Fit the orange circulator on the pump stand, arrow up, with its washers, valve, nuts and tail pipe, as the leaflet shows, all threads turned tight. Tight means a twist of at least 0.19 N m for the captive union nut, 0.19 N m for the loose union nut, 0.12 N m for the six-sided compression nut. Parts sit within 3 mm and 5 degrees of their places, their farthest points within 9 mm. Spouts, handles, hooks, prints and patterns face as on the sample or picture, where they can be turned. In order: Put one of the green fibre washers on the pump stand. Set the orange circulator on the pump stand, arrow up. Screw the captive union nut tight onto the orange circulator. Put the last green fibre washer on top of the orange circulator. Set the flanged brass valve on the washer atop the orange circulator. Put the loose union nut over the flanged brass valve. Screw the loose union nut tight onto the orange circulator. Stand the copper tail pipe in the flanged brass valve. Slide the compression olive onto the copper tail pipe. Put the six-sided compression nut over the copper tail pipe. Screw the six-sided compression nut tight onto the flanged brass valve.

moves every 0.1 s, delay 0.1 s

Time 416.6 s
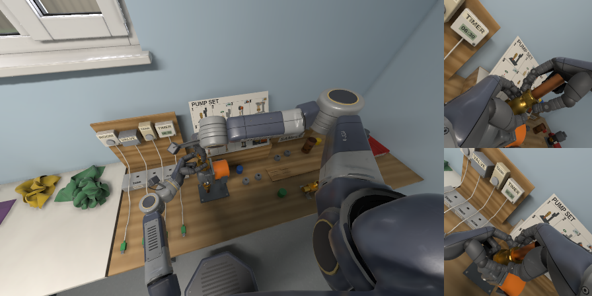C548 R481613339500600500478500597029t516524624i525567626m506568625r490542556l478541551e565553328 L482622339594500533533501406028t515473624i524430625m506429625r490457556l478458551e473630226 E486549

R501500499500556499500e442500506
R502500498500556499500e444481500
R502500498501555499500e447464493
R502500498501555499500e451460487
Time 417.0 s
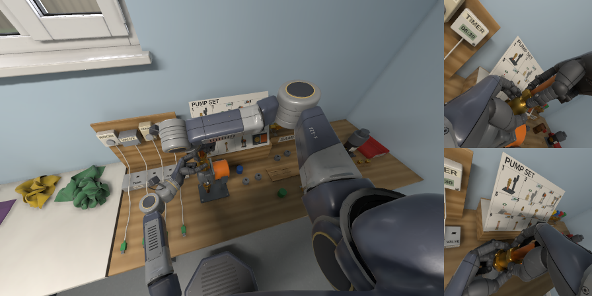C548 R482613339500600500549500587029t516524624i525567626m506568625r489542556l478542551e547551329 L482623339594501533533501406028t515474624i523430625m506430625r490457556l478458551e473630226 E486549

R502499498500553500500e457468484
R501499498500542500500e471484488
R501499498500528500500e483494493
R501499498500514500500
